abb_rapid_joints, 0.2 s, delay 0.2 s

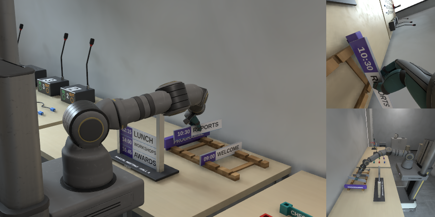R joints 19 80 65 60 -55 29 -60, 682 183 94, 48 -9 -87, 22 97 2, 4, tips 13 30 104, 19 46 105, 5 46 105. Torso joints 533. Base. Camera -556 -958 698, 65 70 -30, 74 -68 1
MoveAbsJ [19.3,80.2,65.3,60.2,-54.8,28.5,-60.4], vmax, fine, tool0;
g_MoveTo 3.5;
Set_thumb [12.6,29.7,104.1];
Set_index [19.5,45.6,105.4];
Set_middle [5.5,46.0,104.6];
Set_torso [532.8];
Set_base [0.0,0.0,0.0];

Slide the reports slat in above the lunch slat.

MoveAbsJ [18.7,74.8,61.7,63.1,-55.5,26.5,-51.5], vmax, fine, tool0;
g_MoveTo 0.0;
Set_thumb [13.7,41.2,100.4];
Set_index [18.5,39.0,102.8];
Set_middle [5.0,41.4,102.2];
Set_base [0.0,-0.1,0.0];
